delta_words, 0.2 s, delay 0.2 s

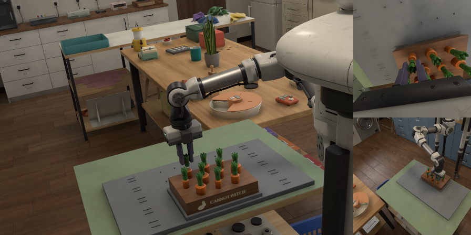R -47 644 1154, 0 100 1, 94 -1 34, 20. Base. Camera 784, -5 39 92, 99 12 0

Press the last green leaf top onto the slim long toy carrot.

R down 15 close 6 B500500500
